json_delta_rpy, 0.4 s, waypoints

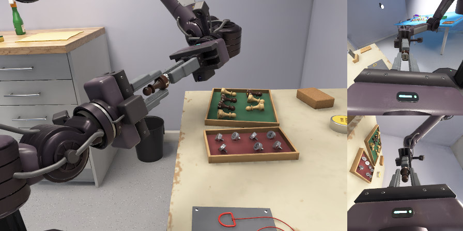R 444 285 192, -17 98 12, -23 -16 96, 26. L 441 318 197, 12 -98 -14, -96 -8 -28, 19. Camera 803 -10 350, -67 61 -43, 69 72 -5

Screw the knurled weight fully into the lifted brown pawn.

{"right": {"position": {"x": 1.8, "y": 1.4, "z": -0.7}, "rotation": {"roll": -0.1, "pitch": -0.8, "yaw": -0.3}, "grip": 0.00}, "left": {"position": {"x": -0.4, "y": -0.1, "z": 0.3}, "rotation": {"roll": -0.2, "pitch": 0.9, "yaw": -0.1}, "grip": 0.28}}
